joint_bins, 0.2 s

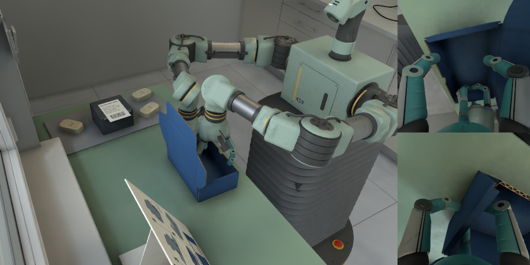R joints 91 35 -90 105 -125 110 132, 484 -151 11, 0 0 -100, 12 99 0, 7, tips 0 -14 131, 8 8 130, -6 8 131. L joints 103 12 -92 92 -113 108 61, 482 -12 95, 2 -1 -100, 96 27 2, 93, tips 0 50 147, 50 -29 149, -48 -28 149. Torso joints 179. Base. Camera 955 639 839, -43 -65 -63, -85 52 4

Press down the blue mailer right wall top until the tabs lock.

128 128 128 128 128 128 128 0 128 128 128 128 128 128 128 128 128 129 125 131 144 130 122 111 75 128 133 127 130 126 126 125 126 126 128 128 128 128
